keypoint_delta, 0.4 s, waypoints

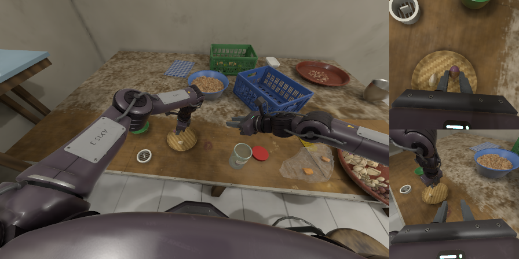R 168 443 390, -57 58 58, 71 0 70, 31. L -103 619 469, -34 94 1, 2 0 100, 24. Base. Head 5 52. Camera 668, 0 79 61, 100 0 0

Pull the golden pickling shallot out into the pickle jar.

R500500500500500500500500500 L476479484564511507525511530 B500500500
